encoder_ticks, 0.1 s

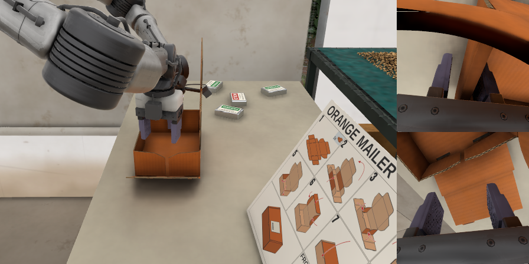R joints 64 38 -98 112 62 -75 11, 409 -134 139, 0 2 -100, 93 -37 -1, 62. L joints 57 29 -99 89 57 -70 62, 459 139 36, 1 8 -100, -14 -99 -8, 30. Torso joints 486. Base. Camera 390 -912 539, 12 88 -46, 99 -13 1
2782,2478,928,3321,2751,1190,2174,62,2698,2374,921,3056,2697,1246,2752,30,486,0,0,2048

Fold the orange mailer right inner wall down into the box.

2765,2579,954,3360,2762,1217,2321,62,2684,2384,935,3049,2714,1291,2727,30,486,0,0,2048
